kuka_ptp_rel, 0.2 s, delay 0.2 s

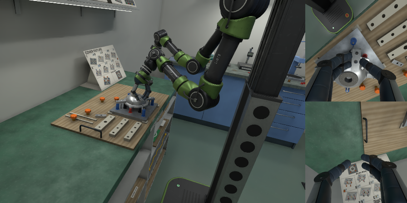R joints 22 18 102 -23 -92 -105, 593 -435 203, 38 14 -92, 7 98 18, 24, tips 0 -21 145, 12 20 147, -12 20 147. L joints -33 3 109 -40 -101 -111, 459 59 129, 1 0 -100, 67 74 0, 16, tips 0 16 144, 12 -17 146, -12 -17 146. Torso joints 748. Base. Camera 142 983 560, 23 -88 -41, -94 -31 12

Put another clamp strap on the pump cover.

R: PTP_REL {A1 0.01, A2 -0.05, A3 0.13, A4 0.00, A5 -0.05, A6 -0.02}
R: GRIP(24.3)
L: PTP_REL {A1 -0.02, A2 -0.06, A3 0.10, A4 -0.01, A5 -0.02, A6 0.00}
L: GRIP(1.4)
